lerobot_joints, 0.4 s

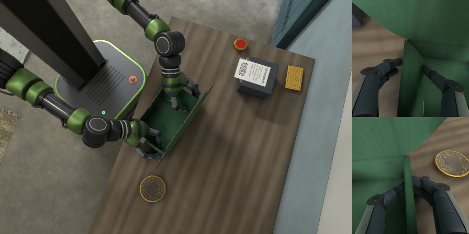R joints -6 -1 89 50 -51 54, 610 -109 28, 75 2 -67, 5 -100 2, 4, tips 0 -12 143, 12 9 145, -12 9 146. L joints -8 -1 94 42 -55 75, 592 101 34, 62 2 -78, 7 -100 3, 42, tips 0 31 145, 12 -24 146, -12 -33 146. Torso joints 664. Base. Camera 710 -117 929, -14 15 -98, 78 63 -1
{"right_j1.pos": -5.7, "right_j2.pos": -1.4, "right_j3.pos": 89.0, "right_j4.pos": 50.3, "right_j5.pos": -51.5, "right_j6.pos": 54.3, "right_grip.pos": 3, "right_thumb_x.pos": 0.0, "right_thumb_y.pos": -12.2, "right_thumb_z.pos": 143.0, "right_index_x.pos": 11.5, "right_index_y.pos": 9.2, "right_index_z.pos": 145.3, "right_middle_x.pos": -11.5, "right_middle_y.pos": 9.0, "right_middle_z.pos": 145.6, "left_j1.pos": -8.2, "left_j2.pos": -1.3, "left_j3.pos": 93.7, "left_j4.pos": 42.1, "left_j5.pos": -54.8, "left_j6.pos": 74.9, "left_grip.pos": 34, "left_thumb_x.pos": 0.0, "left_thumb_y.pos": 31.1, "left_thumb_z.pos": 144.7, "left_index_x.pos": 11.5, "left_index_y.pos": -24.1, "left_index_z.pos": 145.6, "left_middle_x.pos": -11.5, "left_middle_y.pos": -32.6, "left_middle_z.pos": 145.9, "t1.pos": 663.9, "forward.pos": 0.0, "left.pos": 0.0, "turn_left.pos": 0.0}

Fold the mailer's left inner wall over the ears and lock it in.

{"right_j1.pos": -5.2, "right_j2.pos": -1.3, "right_j3.pos": 87.5, "right_j4.pos": 52.5, "right_j5.pos": -50.8, "right_j6.pos": 51.1, "right_grip.pos": 0, "right_thumb_x.pos": 0.0, "right_thumb_y.pos": -1.6, "right_thumb_z.pos": 138.6, "right_index_x.pos": 11.5, "right_index_y.pos": -0.6, "right_index_z.pos": 141.3, "right_middle_x.pos": -11.5, "right_middle_y.pos": -1.9, "right_middle_z.pos": 141.6, "left_j1.pos": -6.5, "left_j2.pos": -1.5, "left_j3.pos": 93.1, "left_j4.pos": 45.7, "left_j5.pos": -55.0, "left_j6.pos": 72.4, "left_grip.pos": 24, "left_thumb_x.pos": 0.0, "left_thumb_y.pos": 23.8, "left_thumb_z.pos": 144.1, "left_index_x.pos": 11.5, "left_index_y.pos": -17.9, "left_index_z.pos": 145.8, "left_middle_x.pos": -11.5, "left_middle_y.pos": -26.7, "left_middle_z.pos": 146.0, "t1.pos": 663.4, "forward.pos": 0.0, "left.pos": 0.1, "turn_left.pos": 0.0}
